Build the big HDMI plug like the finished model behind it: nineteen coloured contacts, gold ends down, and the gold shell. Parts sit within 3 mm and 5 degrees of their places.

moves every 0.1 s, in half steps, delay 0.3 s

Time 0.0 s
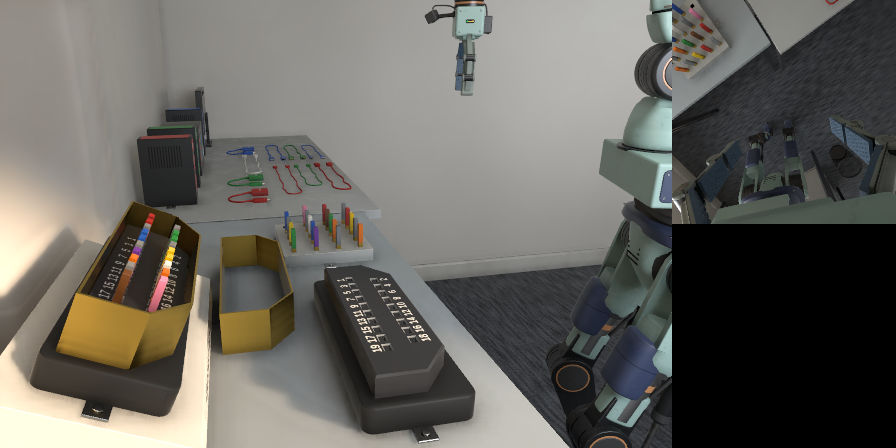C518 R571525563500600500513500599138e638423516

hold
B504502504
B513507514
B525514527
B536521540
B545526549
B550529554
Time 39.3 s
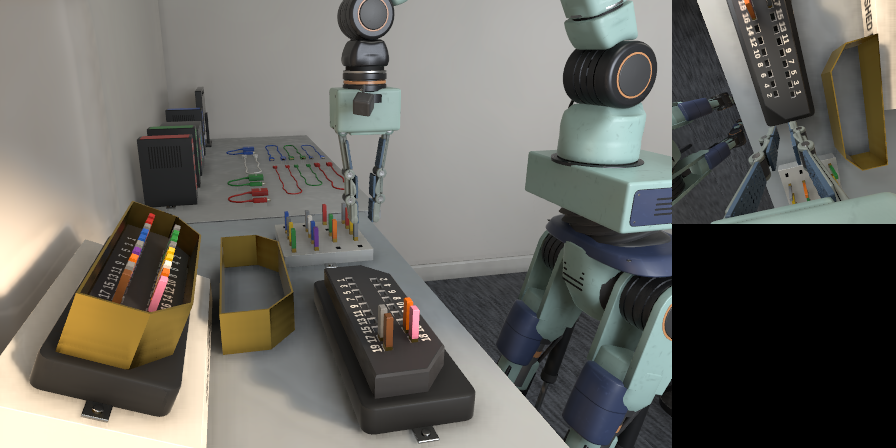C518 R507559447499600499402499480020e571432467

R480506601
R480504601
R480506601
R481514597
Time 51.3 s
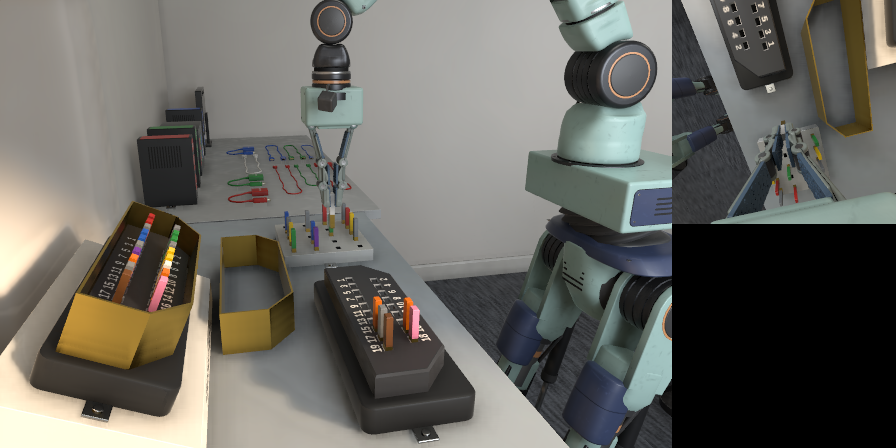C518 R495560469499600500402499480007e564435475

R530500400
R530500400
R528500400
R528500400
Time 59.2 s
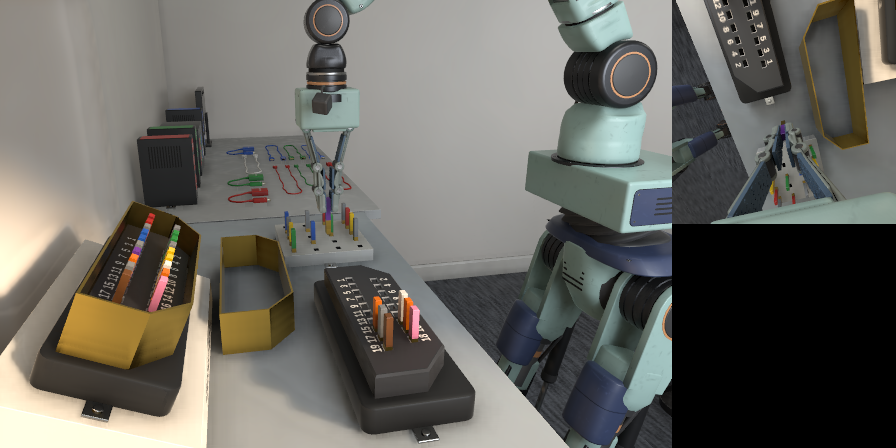C518 R494560461499600500402499480007e563436471

R523500398
R523500396
R522500395
R522502400
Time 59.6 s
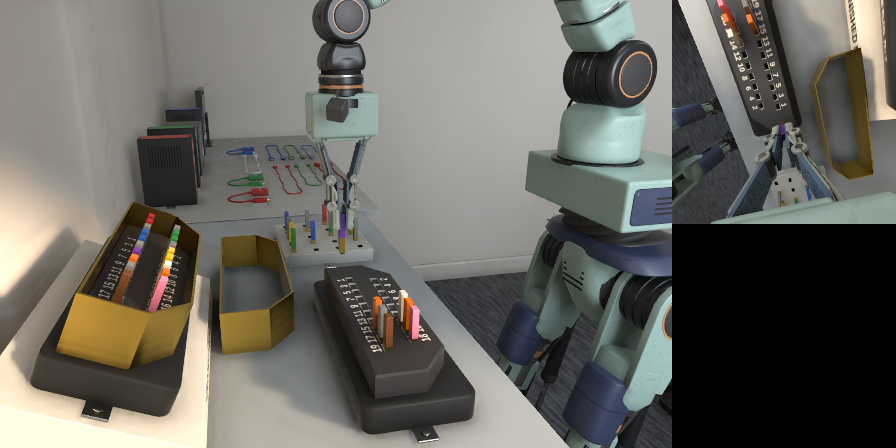C518 R498560441499600500402499480007e565437461

R522504400
R519512415
R512524441
R507528467
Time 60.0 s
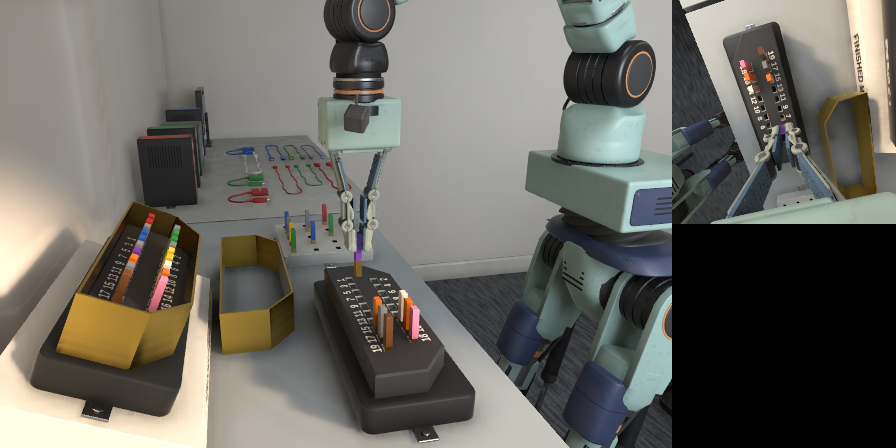C518 R504560415499600500402499480007e566439452

R502520488
R501512498
hold
hold
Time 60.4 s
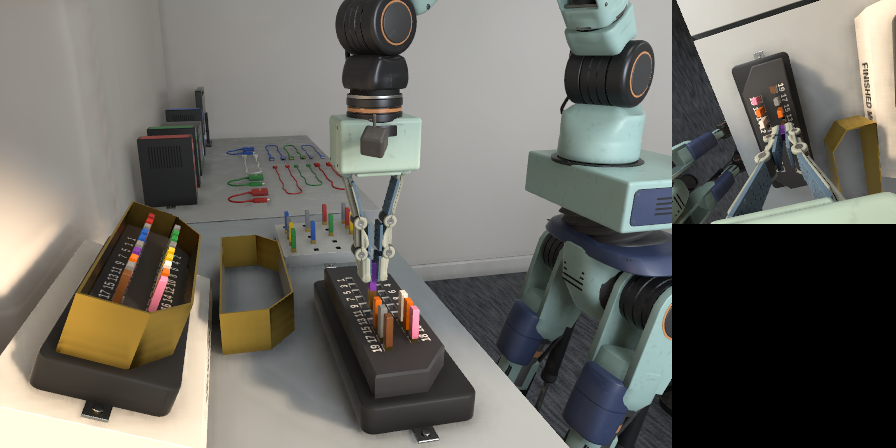C518 R508564402499600500402499480007e565443445

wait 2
R500506500
R500514500
R500526500
R500536500
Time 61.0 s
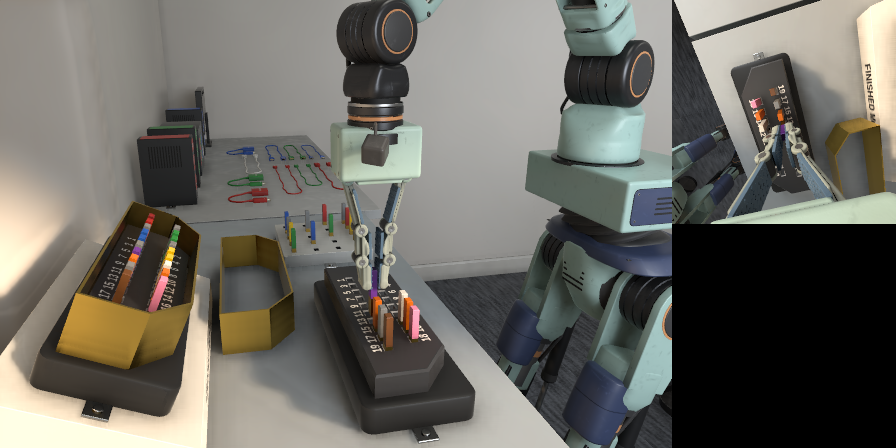C518 R508566401499600499402499480007e564444444

R500530500
R500518500500500500513
hold
R498502499
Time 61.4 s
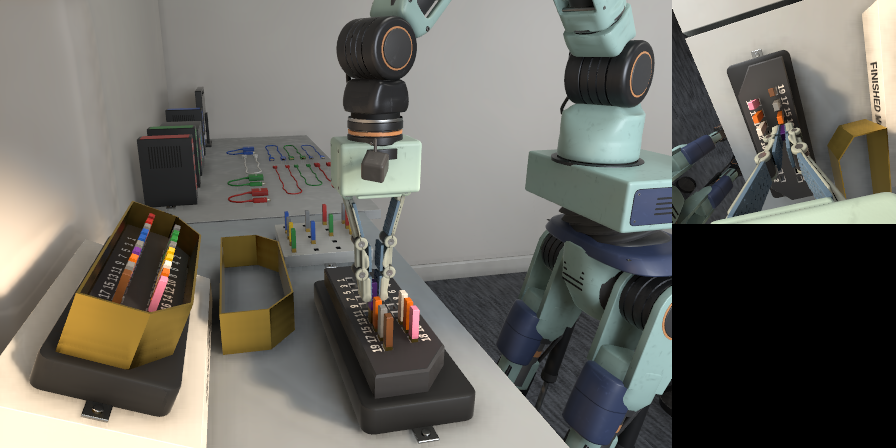C518 R508571401499600499402499480007e562446443

hold
hold
hold
hold
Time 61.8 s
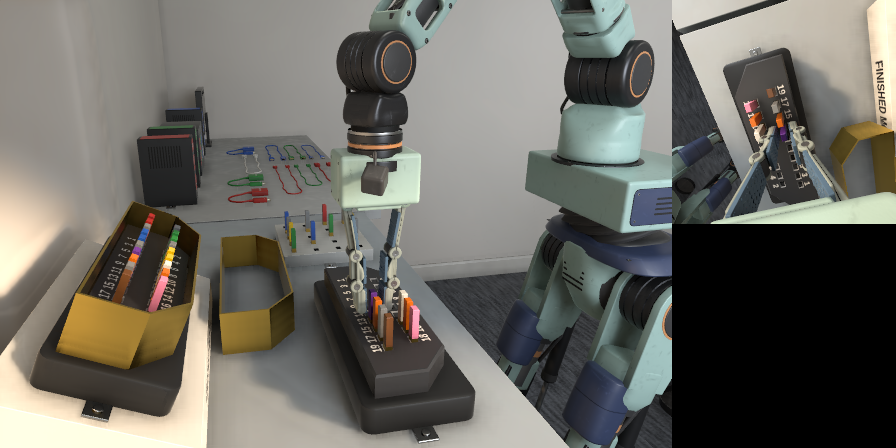C518 R508574401499600499402499480020e561447442

R500478500
R499454504
R495434520
R487428538
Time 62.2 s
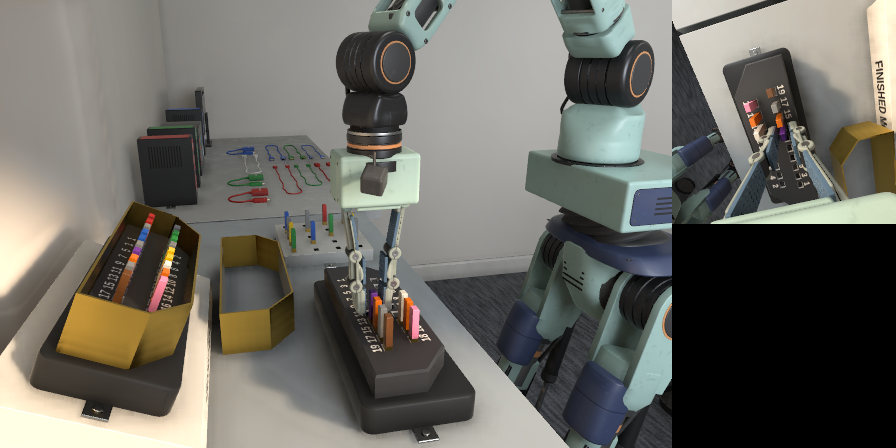C518 R508574401499600499402499480020e561447442

R477448566e517472538
R472476588
R468494599
R467502601
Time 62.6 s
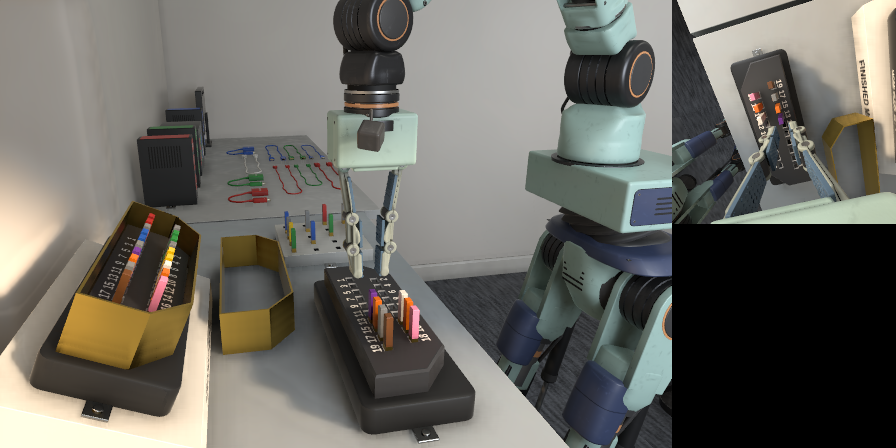C518 R506561405499600499402499480020e566441448

R467506601
R465506602
R465506600
R468506599
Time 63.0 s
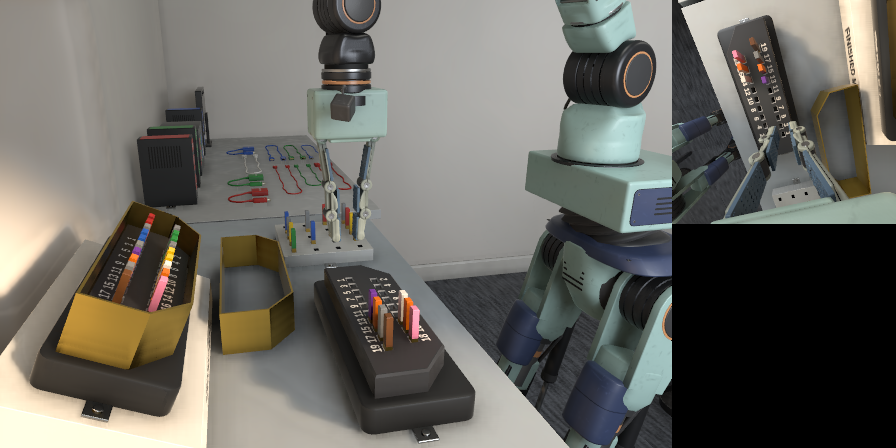C518 R499558426499600499402499480020e565438457

R467506601
R465506600
R465506600
R468506599e481514531
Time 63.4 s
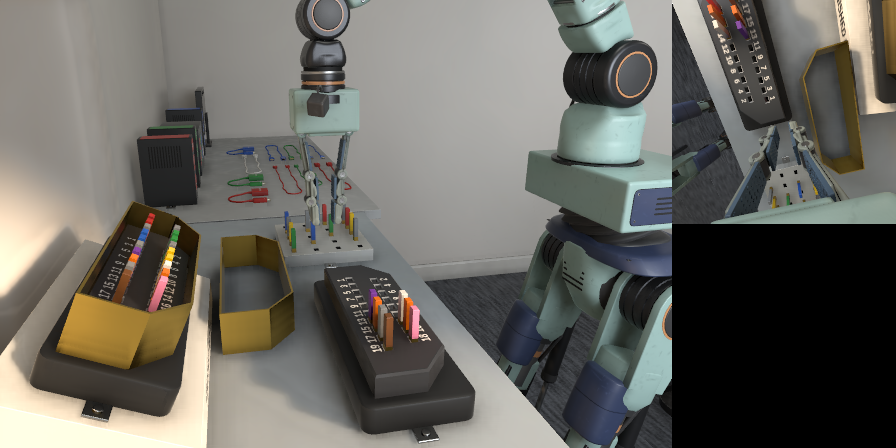C518 R491559448500600499402499480020e561438466

R466504598e479516531
R467506601
R467514601
R467524594
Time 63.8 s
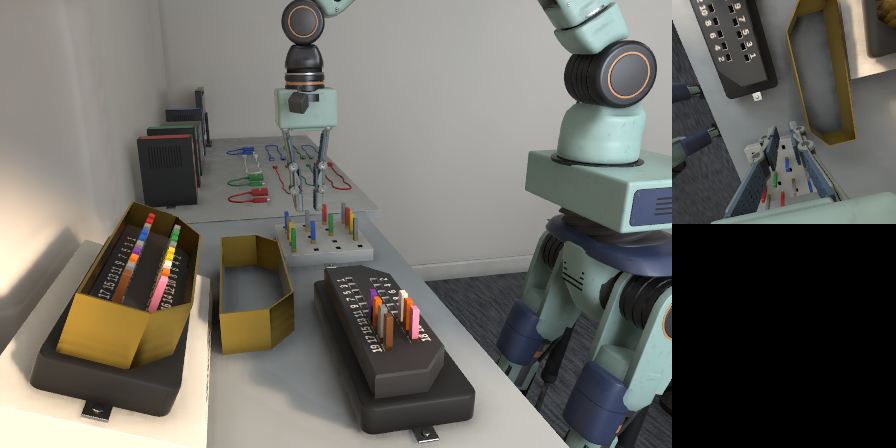C518 R483560470500600499402499480020e556441474

R476544570
R484564547
R492566523
R498558506
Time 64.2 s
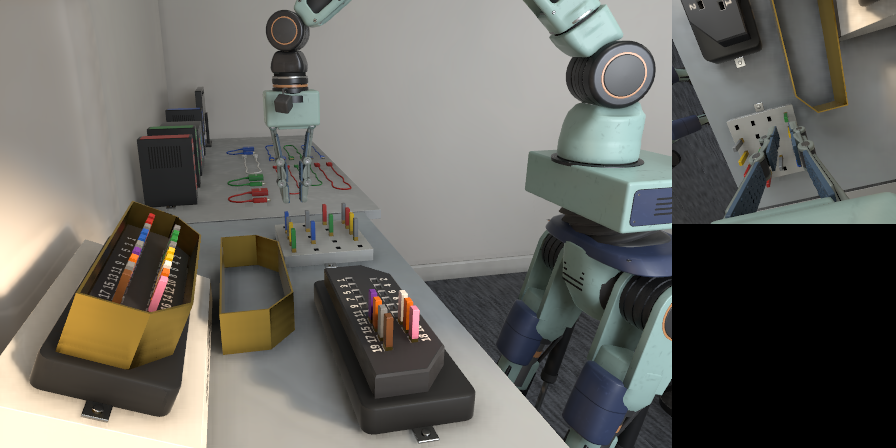C518 R476563492500600499402500480020e550446483

R500548500
R500538500
R500522500
hold
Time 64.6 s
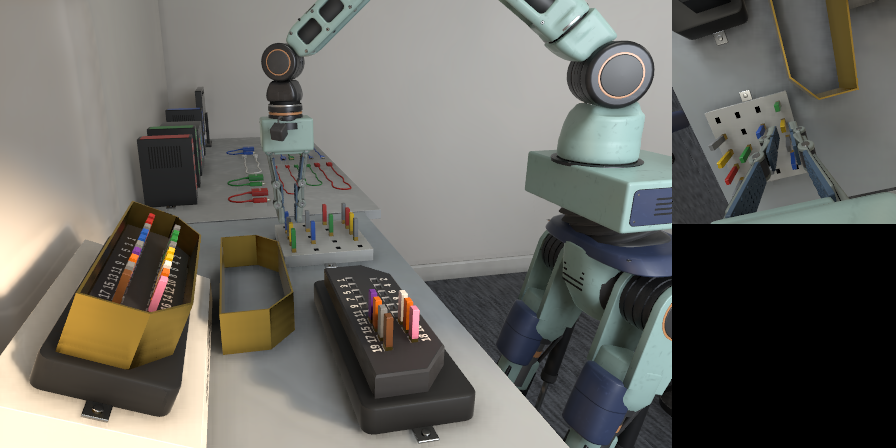C518 R473575498500600499402500480020e543454487

hold
hold
hold
R501500498500500500480
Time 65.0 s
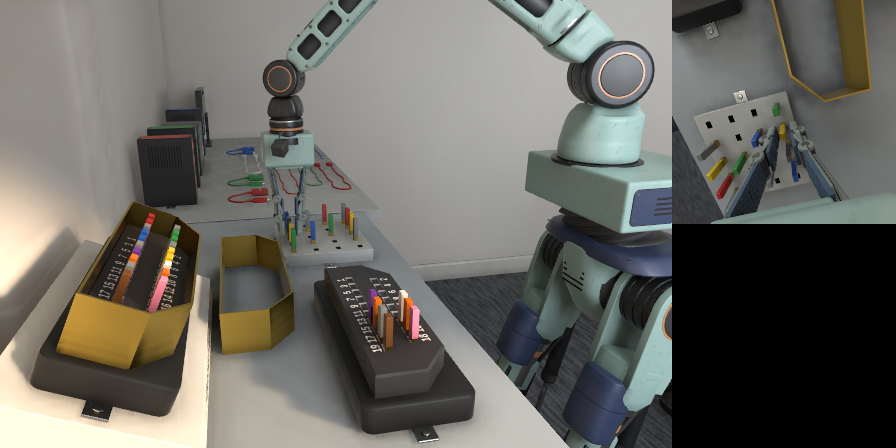C518 R473582498499600500402499480020e541457488

hold
R500500500
hold
hold
hold
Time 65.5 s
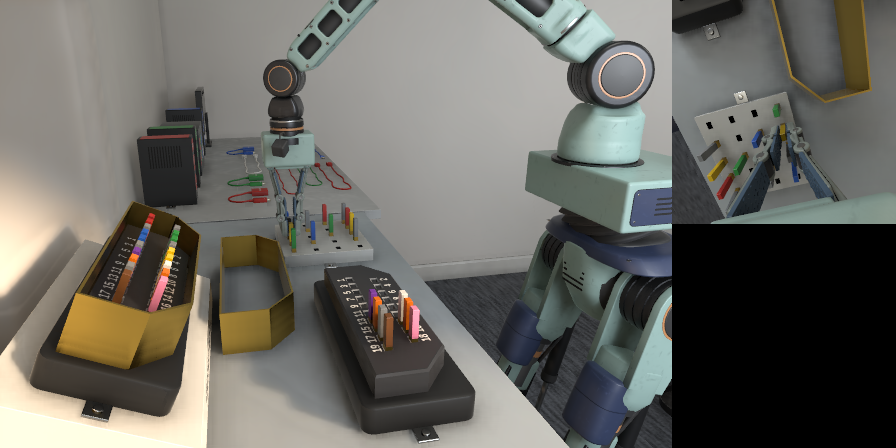C518 R474582498499600500402499480008e541456487

R500492500
R500476500
R500456500
R500438500
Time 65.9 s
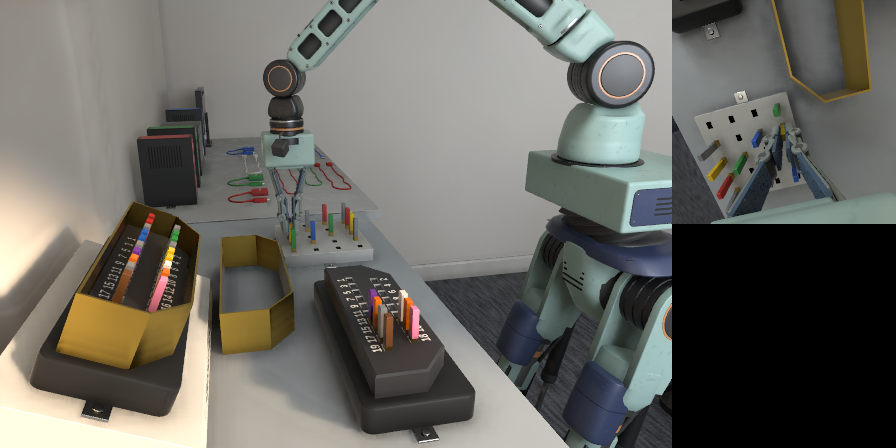C518 R474582498499600500402499480007e541457488

R506428487
R516424467
R525438441e541458461
R535466419
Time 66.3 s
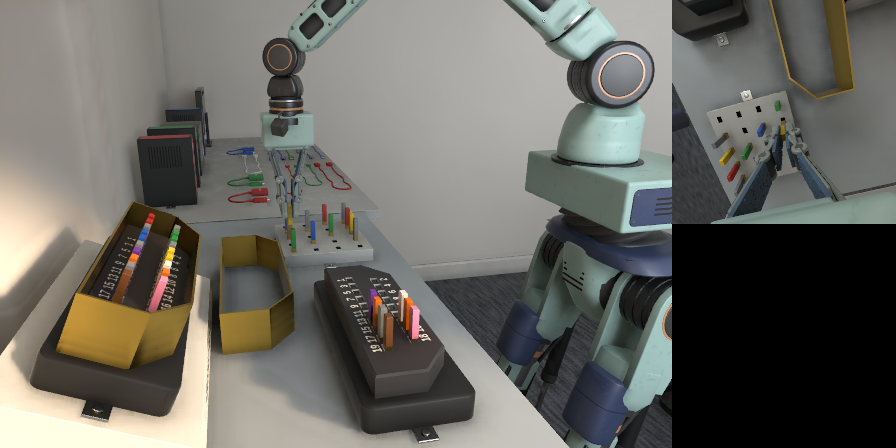C518 R474571498499600500402499480007e545452487

R540488408
R542496404
R541498406
R542500404
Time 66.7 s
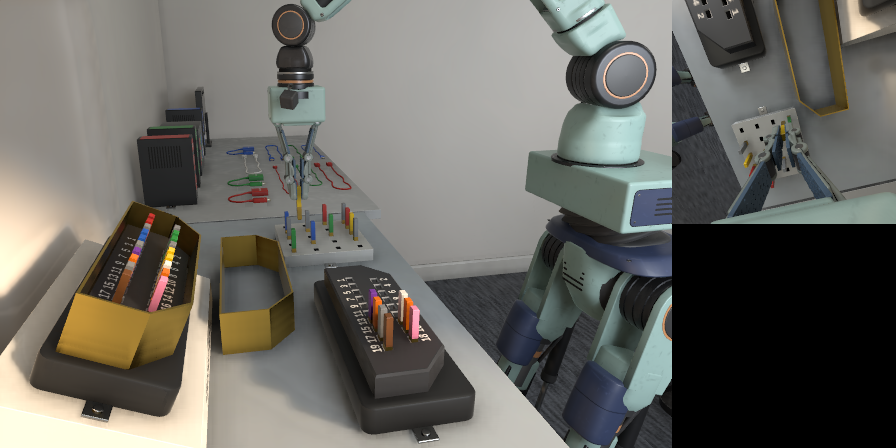C518 R479561486499600499402499480007e553443480

R542500404
R541500406
R541500406
R542500404
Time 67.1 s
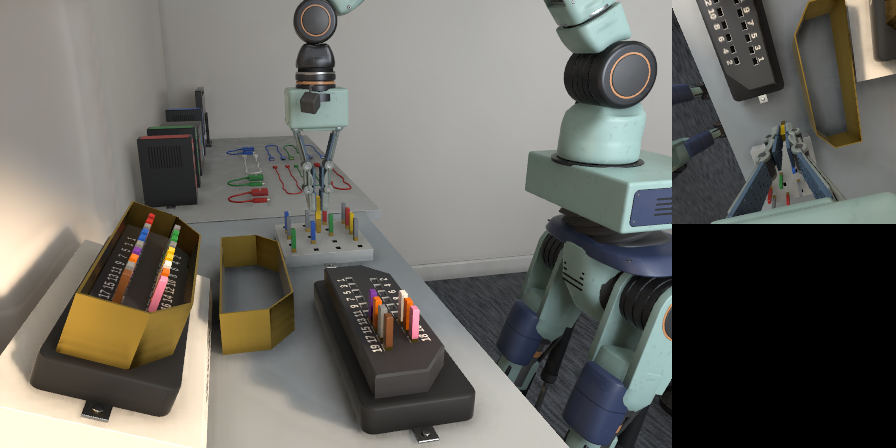C518 R489560465499600500402499480007e560438472

R544500405
R541500406
R542500404
R541500406
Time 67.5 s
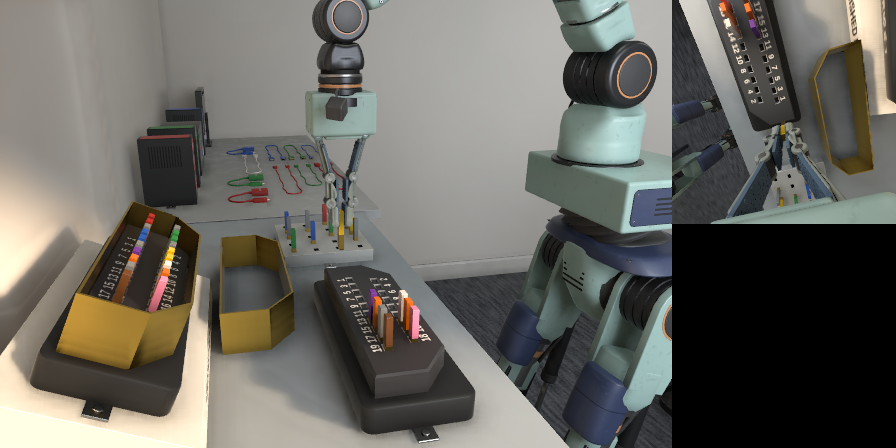C518 R499560442499600500402499480007e565436465

R540502408e517504457
R540506408
R533514423
R523522447
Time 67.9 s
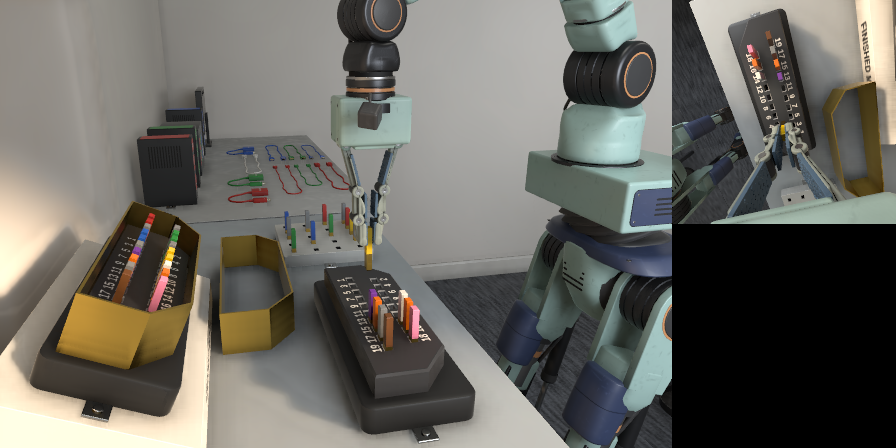C518 R509560421499600500402499480007e569436457

R514526471
R506522489
R501514498
hold
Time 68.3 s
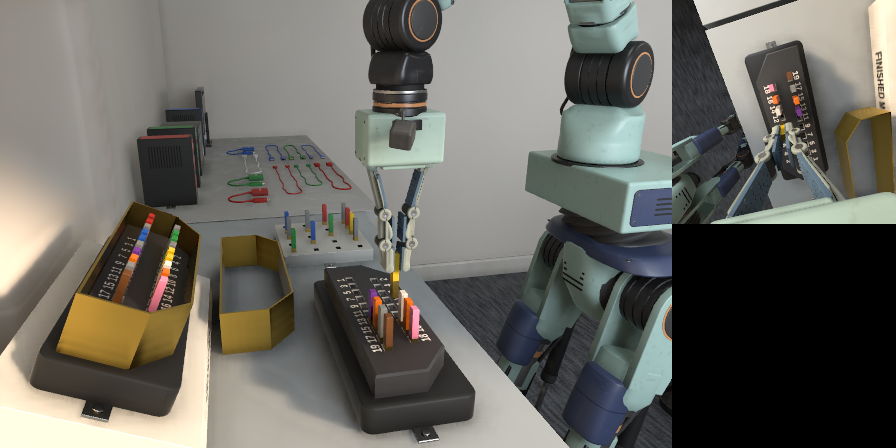C518 R515563407499600500402499480007e571438448

hold
hold
R500506500
R501514498
R501526498
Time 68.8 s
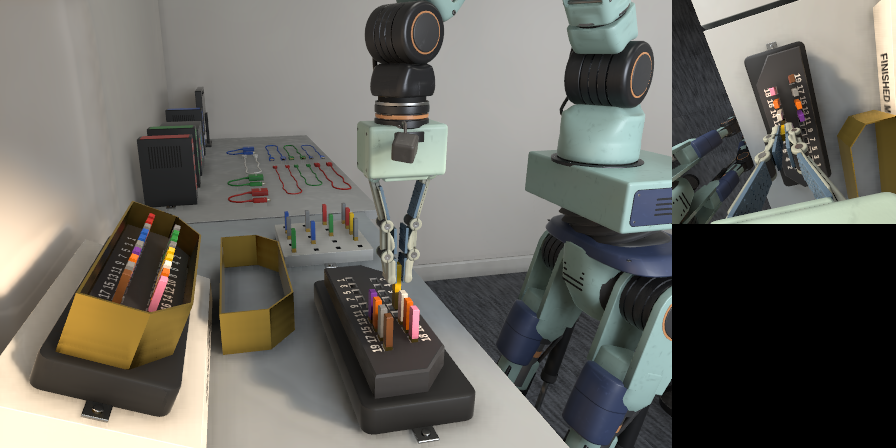C518 R516566406499600499402499480007e569440447

R500534500
R498530499
R498518499500500500513
R498508499
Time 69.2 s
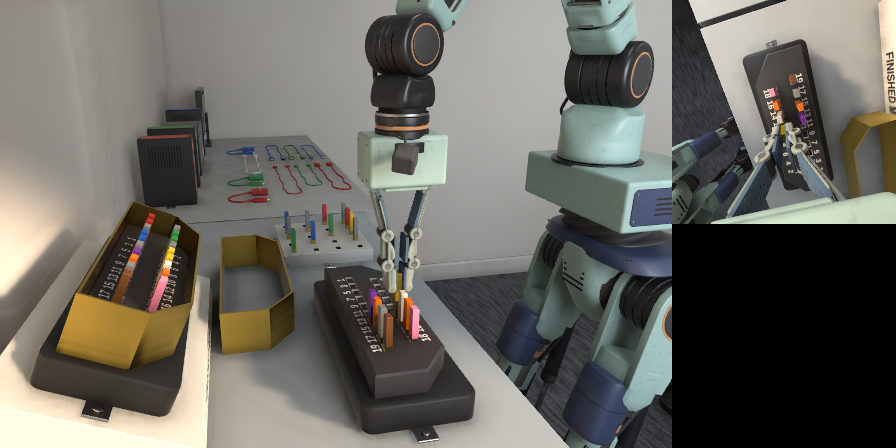C518 R516570406500600499402499480007e568441446

hold
hold
hold
hold
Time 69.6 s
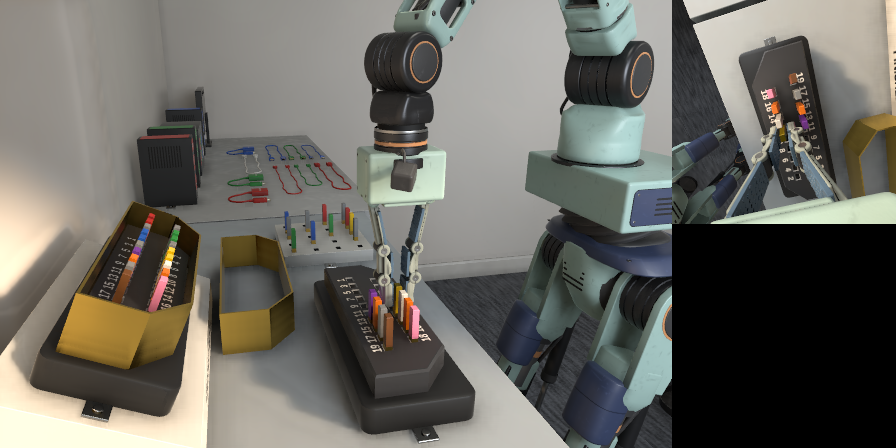C518 R516574405500600499402499480019e566443445

hold
hold
R500478500
R501454504
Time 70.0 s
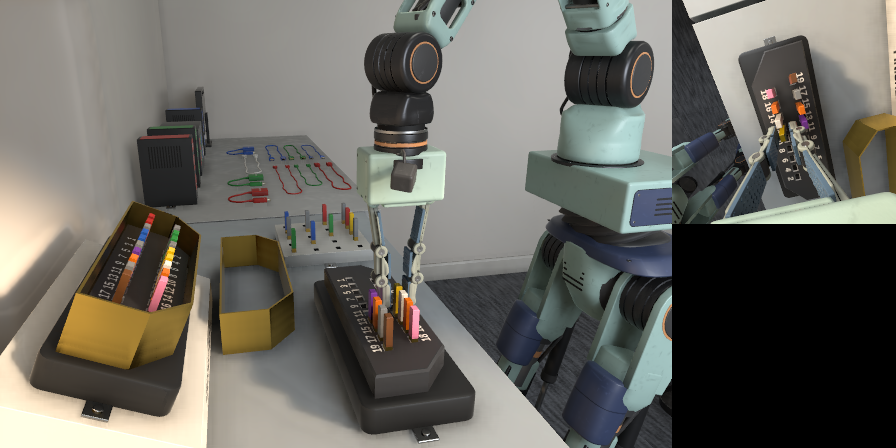C518 R516574406500600499402499480020e566443445

R500434519
R498428537
R492446565
R493474588500500500500
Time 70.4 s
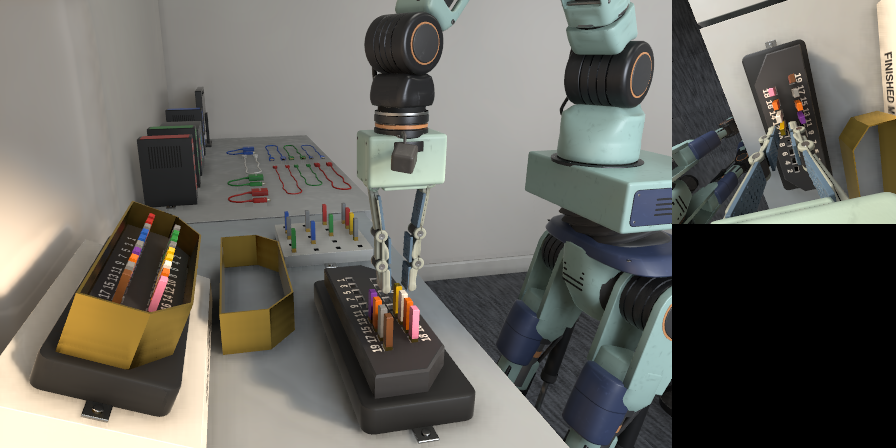C518 R516569406499600499402499480020e568441446

R492494601
R491502605
R491506605
R492506603
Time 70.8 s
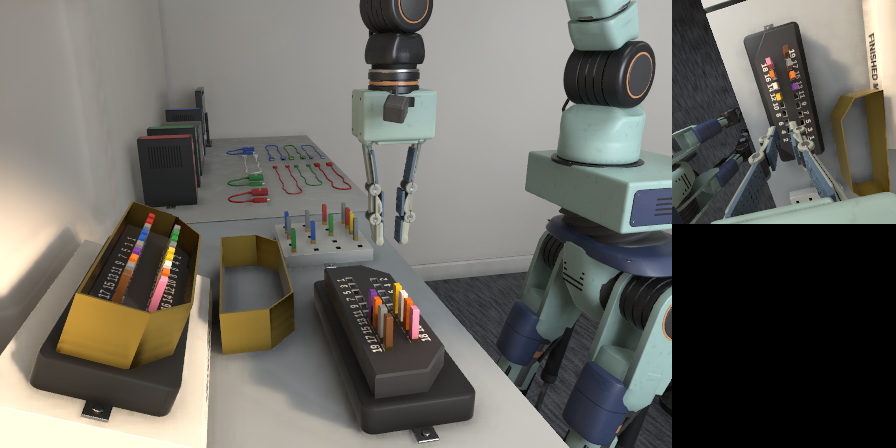C518 R514558422499600499402499480020e574434456

R492504603
R490504602
R491506605
R492506603e496498524
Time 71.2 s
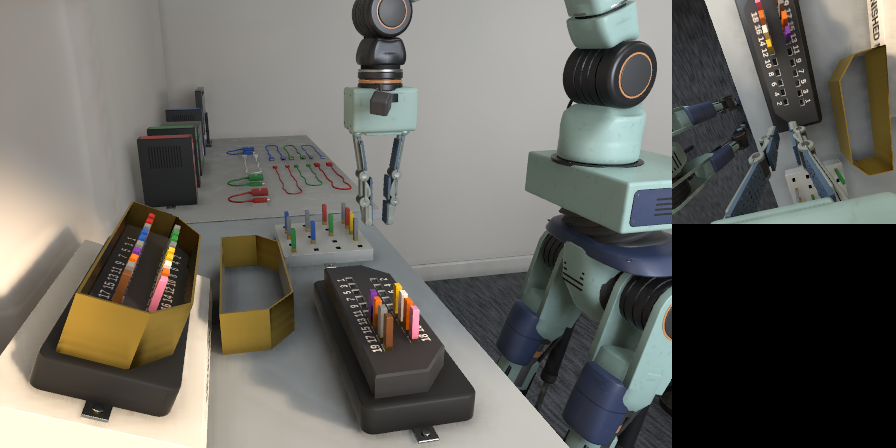C518 R512559445499600499402499480020e575431466

R492504601
R491506605
R490506607
R491508600
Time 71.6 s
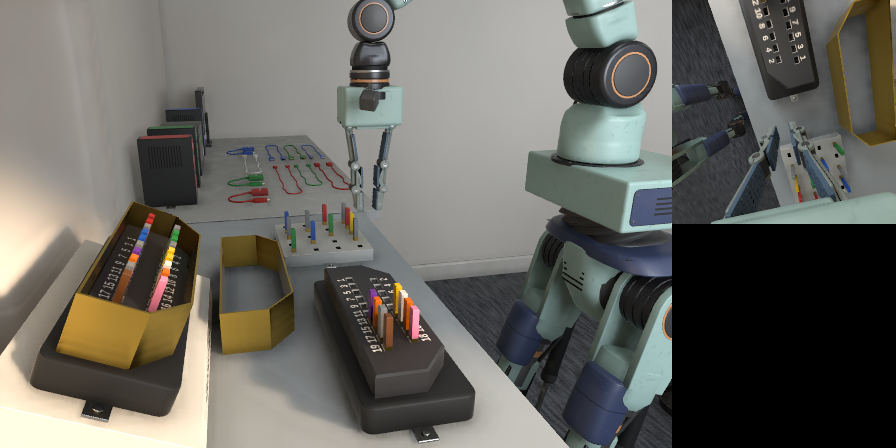C518 R510560468499600499402499480020e574430473

R491516599
R492526597
R494546572
R496564543
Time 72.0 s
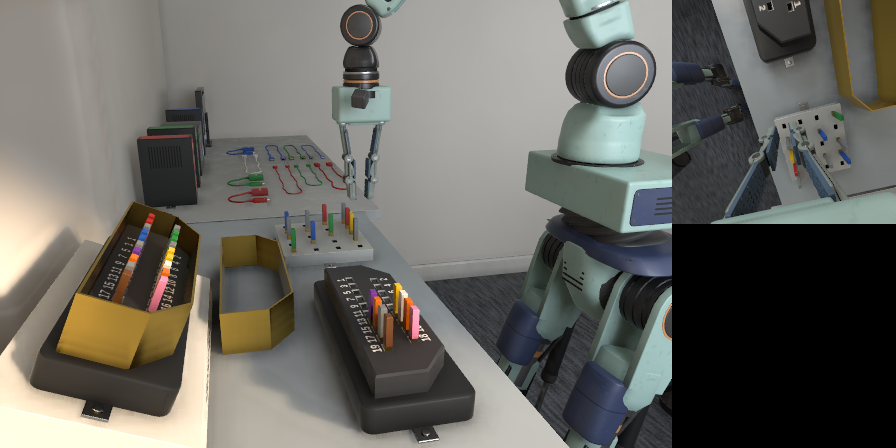C518 R507562491499600499402499480020e571431481

R498566518
R499558504
R501548498
R501536498
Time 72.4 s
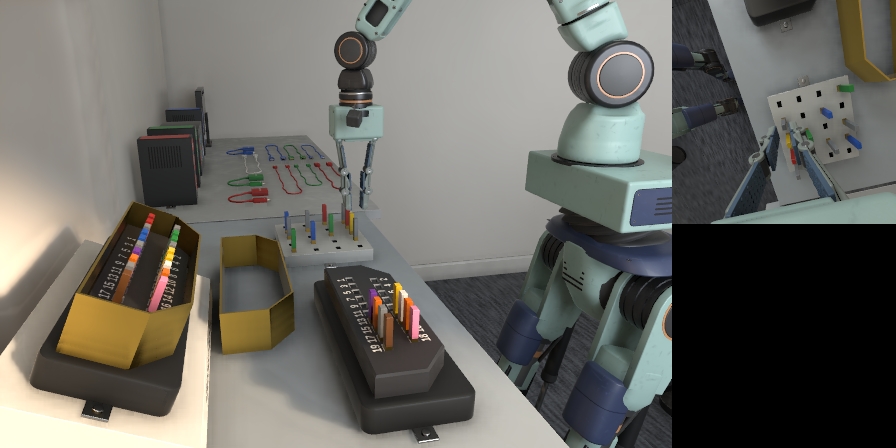C518 R506573505500600499402499480020e563436488

R501520498
hold
R500500500
hold
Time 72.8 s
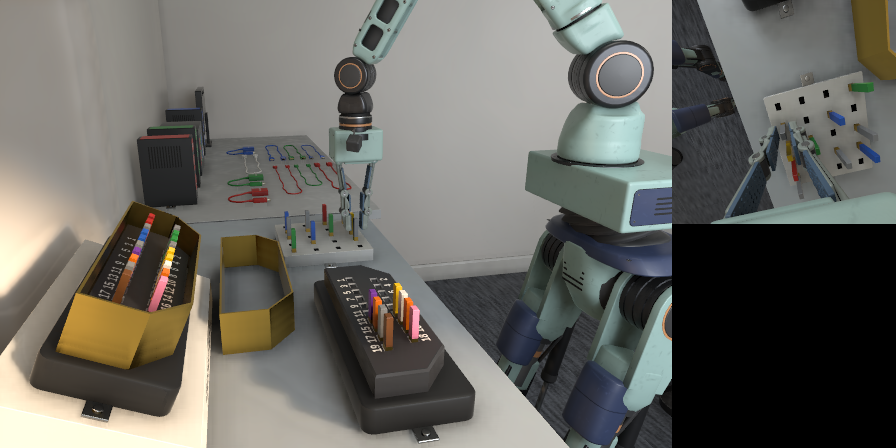C518 R506582505499600499402499480020e556441490

hold
hold
R500500500500500500480
hold
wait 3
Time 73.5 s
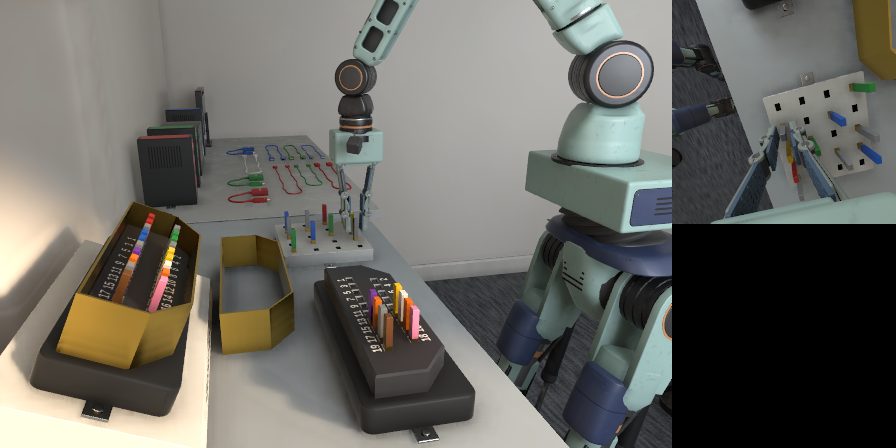C518 R506583505499600499402499480020e556442490

hold
R500490500
R500472500
R500452500
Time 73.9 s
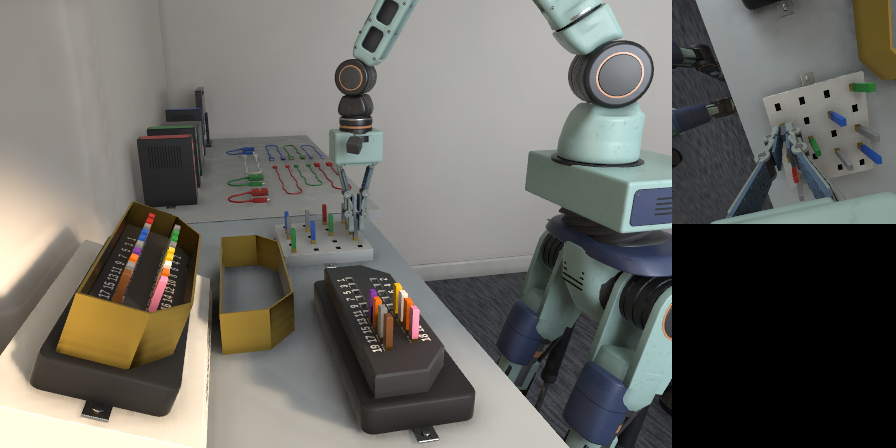C518 R506583505499600499402499480007e556442490

R500434500
R500424483
R499424453
R499442423e538476456
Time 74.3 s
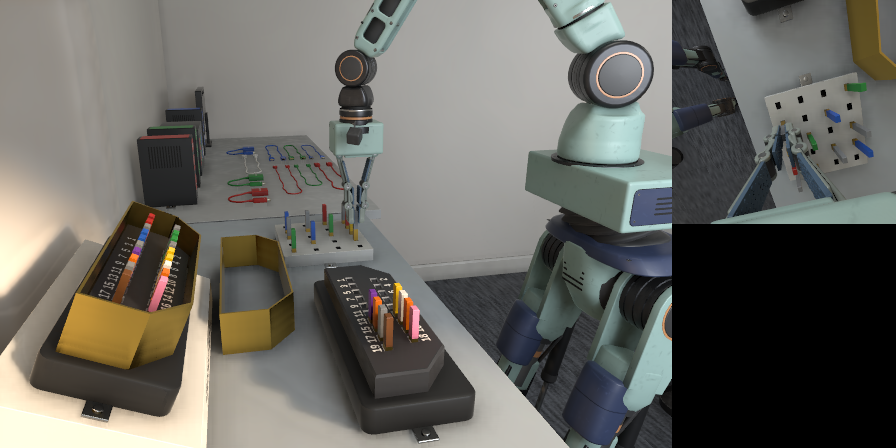C518 R506577505499600499402499480007e559439489

R498468402
R499492392
R499500392
R498500389
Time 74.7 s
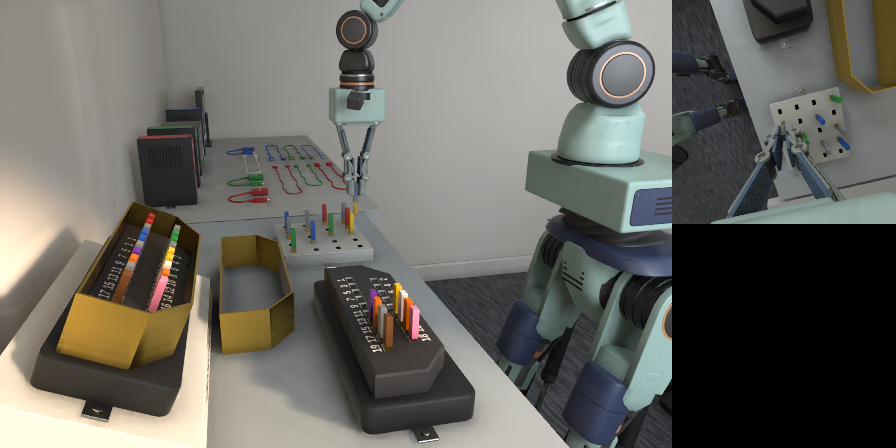C518 R506561495499600499402499480007e570432483

R499500387
R498500389
R498500389
R500502390
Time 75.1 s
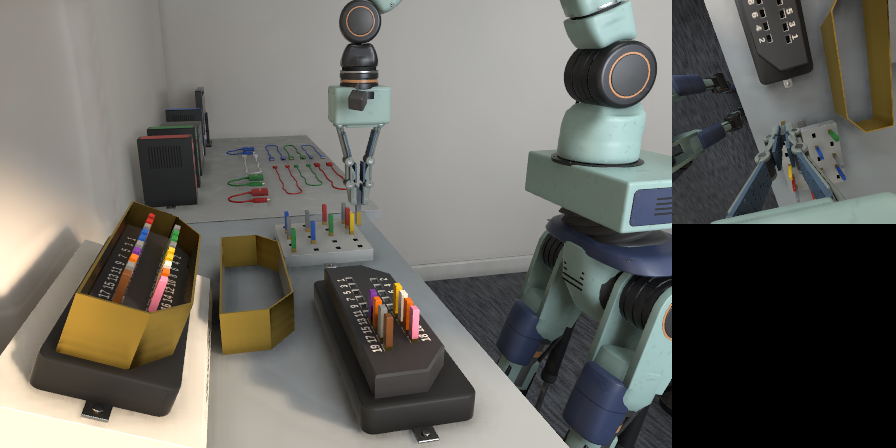C518 R506560471499600500402499480007e571431474

R498500389
R498500391
R500500390
R500502390
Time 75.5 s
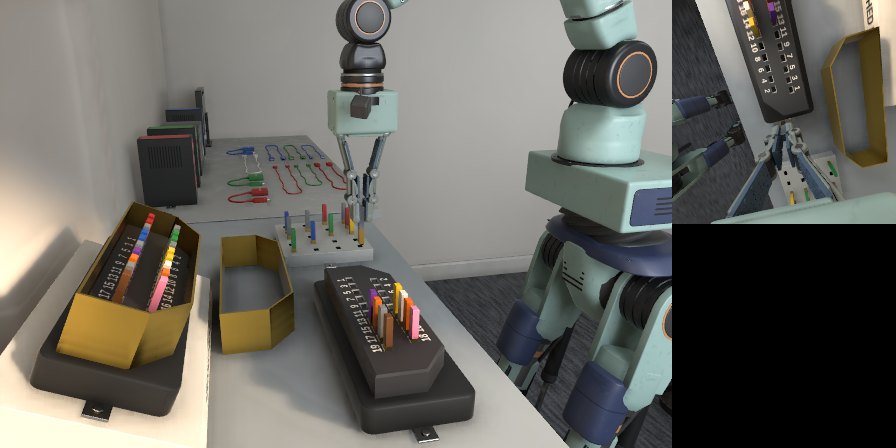C518 R506560447499600500402499480007e570433466

R498504391e489526445
R498512408
R500524432
R500526462
